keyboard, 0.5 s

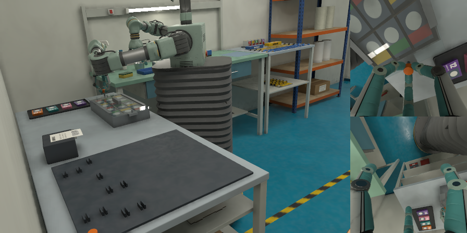R -265 279 1861, 0 100 -1, -26 -1 -97, 142, tips 0 -82 147, 71 41 147, -71 41 147. L -443 381 1595, 0 100 0, -85 0 -53, 16, tips 0 15 146, 14 -8 146, -15 -8 146. Base. Camera 478, -3 34 94, 100 8 0

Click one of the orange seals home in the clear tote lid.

L> a1 f13 x15
